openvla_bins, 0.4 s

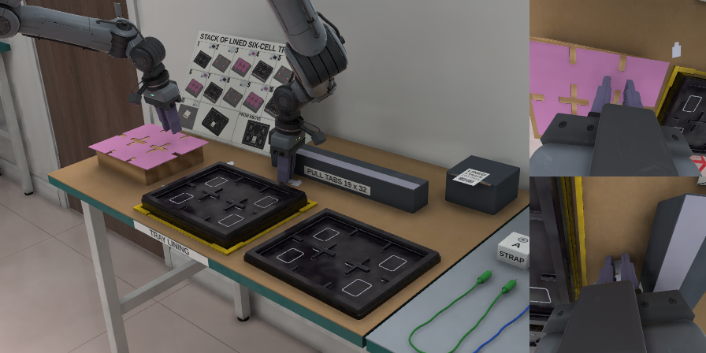R 51 -3 1687, -6 87 48, 47 -40 78, 13. L -243 -131 1798, 21 81 55, 71 26 -66, 24. Base. Camera 732, -7 -90 -42

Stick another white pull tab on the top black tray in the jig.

129 123 126 128 128 128 72 128 128 128 128 128 128 64 128 128 128
